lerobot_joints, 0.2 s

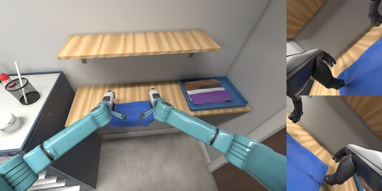R joints 37 21 -58 85 -15 -55 69, 584 -110 54, 39 0 -92, 92 -1 39, 58, tips 15 10 124, 21 83 125, 4 83 125. L joints 39 20 -59 83 -15 -54 69, 593 106 54, 39 0 -92, -92 1 -39, 58, tips 15 -10 125, 21 -83 125, 4 -83 125. Torso joints 378. Base. Camera 124 -9 614, 67 -8 -74, -12 -99 0
{"right_j1.pos": 37.2, "right_j2.pos": 20.5, "right_j3.pos": -57.6, "right_j4.pos": 85.3, "right_j5.pos": -15.5, "right_j6.pos": -55.2, "right_j7.pos": 68.6, "right_grip.pos": 60, "right_thumb_x.pos": 15.4, "right_thumb_y.pos": 10.0, "right_thumb_z.pos": 124.0, "right_index_x.pos": 21.0, "right_index_y.pos": 83.0, "right_index_z.pos": 125.1, "right_middle_x.pos": 4.1, "right_middle_y.pos": 83.1, "right_middle_z.pos": 125.4, "left_j1.pos": 39.3, "left_j2.pos": 20.0, "left_j3.pos": -59.2, "left_j4.pos": 82.9, "left_j5.pos": -14.5, "left_j6.pos": -53.9, "left_j7.pos": 68.8, "left_grip.pos": 60, "left_thumb_x.pos": 15.3, "left_thumb_y.pos": -10.5, "left_thumb_z.pos": 124.5, "left_index_x.pos": 21.0, "left_index_y.pos": -83.1, "left_index_z.pos": 125.2, "left_middle_x.pos": 3.8, "left_middle_y.pos": -83.3, "left_middle_z.pos": 125.3, "t1.pos": 378.3, "forward.pos": 0.0, "left.pos": 0.0, "turn_left.pos": 0.0}

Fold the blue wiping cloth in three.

{"right_j1.pos": 33.7, "right_j2.pos": 21.6, "right_j3.pos": -57.6, "right_j4.pos": 89.2, "right_j5.pos": -23.4, "right_j6.pos": -55.6, "right_j7.pos": 72.1, "right_grip.pos": 61, "right_thumb_x.pos": 15.4, "right_thumb_y.pos": 10.3, "right_thumb_z.pos": 124.0, "right_index_x.pos": 21.0, "right_index_y.pos": 83.0, "right_index_z.pos": 125.0, "right_middle_x.pos": 4.2, "right_middle_y.pos": 82.9, "right_middle_z.pos": 125.4, "left_j1.pos": 35.4, "left_j2.pos": 21.3, "left_j3.pos": -58.8, "left_j4.pos": 87.2, "left_j5.pos": -22.6, "left_j6.pos": -54.0, "left_j7.pos": 72.8, "left_grip.pos": 61, "left_thumb_x.pos": 15.2, "left_thumb_y.pos": -10.3, "left_thumb_z.pos": 124.8, "left_index_x.pos": 21.0, "left_index_y.pos": -83.6, "left_index_z.pos": 124.7, "left_middle_x.pos": 3.8, "left_middle_y.pos": -83.5, "left_middle_z.pos": 125.3, "t1.pos": 378.2, "forward.pos": 0.0, "left.pos": -0.2, "turn_left.pos": 0.0}
